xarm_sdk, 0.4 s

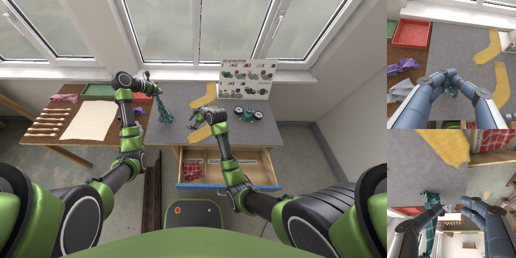R 576 19 932, 10 56 -82, -99 8 -7, 34, tips 0 -26 145, 12 25 147, -12 25 147. L 712 216 1038, 58 -8 -81, -6 -100 6, 0, tips 0 3 144, 12 2 146, -12 -2 147. Base. Head 0 57. Camera 104 1 1601, 54 0 -84, 0 -100 0
right.set_servo_cartesian([575.9, 19.4, 932.0, -175.1, 34.7, -91.7])
right.set_gripper_position(228)
right.move_thumb(0.0, -26.0, 145.5)
right.move_index(11.5, 24.9, 146.7)
right.move_middle(-11.5, 24.8, 146.7)
left.set_servo_cartesian([712.1, 215.9, 1037.5, 175.7, -35.7, -0.9])
left.set_gripper_position(0)
left.move_thumb(0.0, 3.1, 144.2)
left.move_index(11.5, 1.8, 145.8)
left.move_middle(-11.5, -2.4, 147.3)
base.move(0.0, 0.0, 0.0)
head.move(0.1, 57.2)

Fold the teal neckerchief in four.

right.set_gripper_position(230)
right.move_thumb(0.0, -26.6, 145.4)
right.move_index(11.5, 25.4, 146.7)
right.move_middle(-11.5, 25.6, 147.0)
left.set_servo_cartesian([673.6, 219.9, 1000.9, 178.0, -31.7, -2.2])
left.set_gripper_position(3)
left.move_thumb(0.0, -20.2, 129.6)
left.move_index(11.5, 20.2, 134.7)
left.move_middle(-11.5, 19.9, 134.1)
base.move(0.0, 0.2, 0.0)
